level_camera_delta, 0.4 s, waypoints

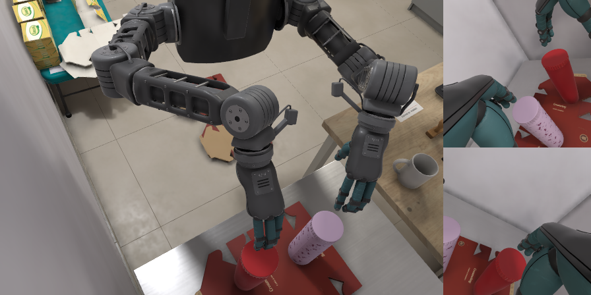R 122 625 236, -1 100 0, 30 1 -96, 96, tips 15 -13 123, 21 106 124, 4 106 125, -13 107 122. L 298 632 315, -3 100 0, 14 1 99, 96, tips 15 12 123, 21 -106 124, 4 -106 125, -13 -106 122. Base. Camera 1728, 6 85 52, 100 -8 0

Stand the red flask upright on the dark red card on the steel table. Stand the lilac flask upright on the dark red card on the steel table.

done
